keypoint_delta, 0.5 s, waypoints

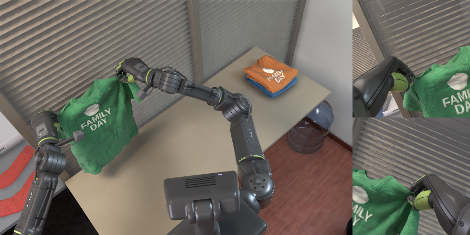R -296 816 814, -66 70 26, -48 -67 57, 0, tips 16 47 121, 22 57 126, 3 55 124, -13 51 121, -27 52 109. L -502 817 652, -13 69 71, 48 67 -57, 0, tips 18 -50 121, 19 -59 126, 4 -52 124, -13 -50 122, -28 -52 109. Base. Camera 1290, -9 79 60, 99 12 0

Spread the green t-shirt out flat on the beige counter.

R507500502499498500500498500t503518491i498483493m501495498r500502500l500500500 L508497502499501499500501500t500483490i502517493m501503498r500499500l500500500 B449392498
